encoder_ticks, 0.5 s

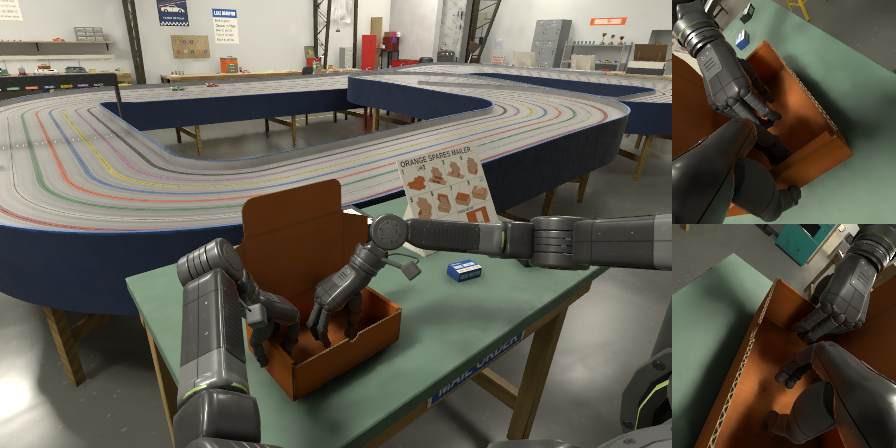R joints 63 24 -67 75 85 -59 -40, 530 -28 19, 2 5 -100, 21 98 5, 35, tips 15 22 125, 24 72 126, 6 72 125, -10 40 66, -22 39 60. L joints 55 17 -36 67 68 -89 -64, 543 100 33, 3 8 -100, 3 100 8, 13, tips 15 -24 124, 22 -52 123, 7 -52 121, -9 -43 51, -22 -41 51. Torso joints 278. Base. Camera 64 376 534, 69 -59 -42, -65 -76 1
2761,2324,1290,2903,3013,1378,1596,35,15,22,125,24,72,126,6,72,125,-10,40,66,-22,39,60,2670,2237,1635,2812,2823,1032,1323,13,15,-24,124,22,-52,123,7,-52,121,-9,-43,51,-22,-41,51,278,0,0,2048

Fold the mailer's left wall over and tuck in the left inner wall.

2747,2324,1291,2892,3019,1387,1578,40,17,17,125,24,71,126,7,72,126,-10,40,67,-21,39,60,2661,2238,1640,2785,2830,1035,1310,32,15,-23,125,23,-70,126,7,-69,125,-11,-42,73,-22,-40,56,277,0,0,2049
